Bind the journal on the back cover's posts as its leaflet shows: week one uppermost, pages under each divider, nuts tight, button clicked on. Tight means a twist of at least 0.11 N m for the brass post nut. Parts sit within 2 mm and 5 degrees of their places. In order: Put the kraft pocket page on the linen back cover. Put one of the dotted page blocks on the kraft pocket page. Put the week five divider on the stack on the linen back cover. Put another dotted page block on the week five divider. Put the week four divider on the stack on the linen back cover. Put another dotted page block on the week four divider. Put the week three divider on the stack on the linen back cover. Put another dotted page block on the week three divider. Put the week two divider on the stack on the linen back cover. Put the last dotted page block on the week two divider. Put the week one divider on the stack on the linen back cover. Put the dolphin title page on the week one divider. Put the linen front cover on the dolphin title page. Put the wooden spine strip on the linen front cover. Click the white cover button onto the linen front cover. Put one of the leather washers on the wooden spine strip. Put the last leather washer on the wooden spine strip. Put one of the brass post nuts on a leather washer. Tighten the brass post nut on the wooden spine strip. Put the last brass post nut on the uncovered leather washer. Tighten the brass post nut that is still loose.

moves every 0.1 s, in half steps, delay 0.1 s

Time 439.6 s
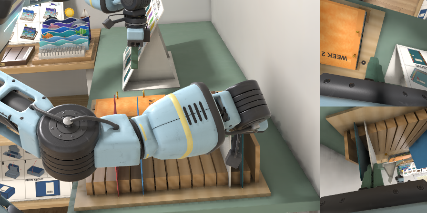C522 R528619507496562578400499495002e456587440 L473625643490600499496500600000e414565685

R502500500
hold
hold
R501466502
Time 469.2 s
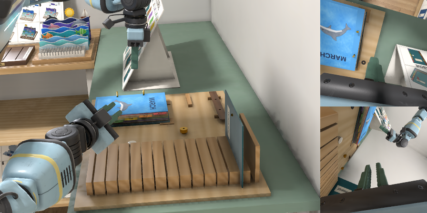C522 R469617541538503592435430530014e419606419 L473625643490600499496500600000e414565685

R570490437479478478500
R569490439481480479500
R569490441480480481500
R570488444478478480500
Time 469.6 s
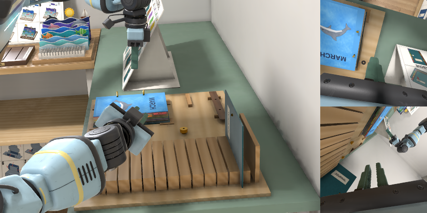C522 R485615527525513596420447528014e420602416 L473625643490600499496500600000e414565685

R572488444476478480500e545472503
R570490446476480480500e548470506
R570490446476480481500
R571490448476480481500
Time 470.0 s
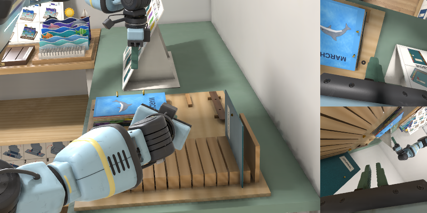C522 R501612515512527596409465521014e430596419 L473625643490600499496500600000e414565685

R573492448476480481500
R572494452476480481500
R572494454476480481500
R572498459476482481500
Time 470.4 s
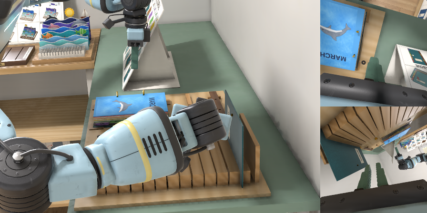C522 R517611505502542591402482511014e443592426 L473625643490600499496500600000e414565685

R573502465476482481500e568460550
R571506473474480481500
R568510482474480481500
R551512492481486487500
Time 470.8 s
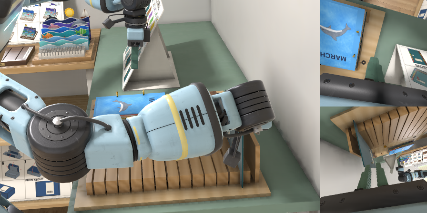C522 R532611499496558581400497498014e458583440 L473625643490600499496500600000e414565685

R525506498489494493500
hold
hold
hold
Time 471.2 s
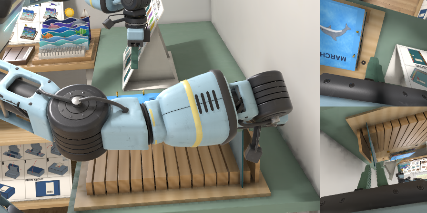C522 R535612498496562579400500495014e461581444 L473625643490600499496500600000e414565685

R499510510
R498518522
R497522528
R499522527
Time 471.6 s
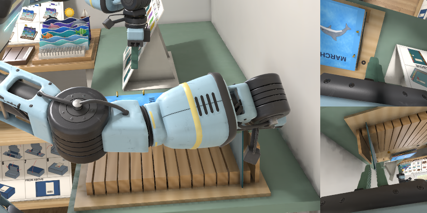C522 R535615502496562579400500495014e461583445 L473625643490600499496500600000e414565685

R499522527
R499520527
R500514516
hold
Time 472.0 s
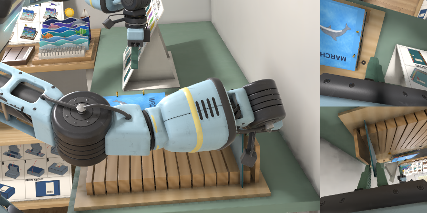C522 R535619507496562579400500495014e461585447 L473625643490600499496500600000e414565685

hold
R500498500500500500486
hold
R500500500
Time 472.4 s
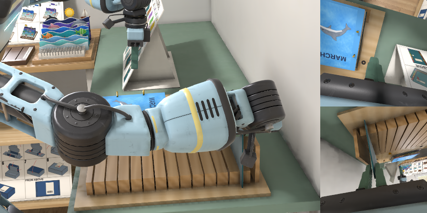C522 R535619507496562578400500495003e461585447 L473625643490600499496500600000e414565685

hold
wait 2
R500466500
R501432504504500499500e503474486
R502410517517500498500e504474491
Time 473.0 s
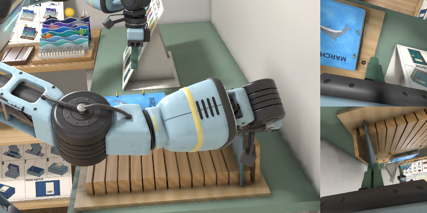C522 R535614507496562579400499495002e462582446 L473625643490600499496500600000e414565685

R501408529529500499500
R499406535535500501500
R499408537537500501500
R499408535539500502500
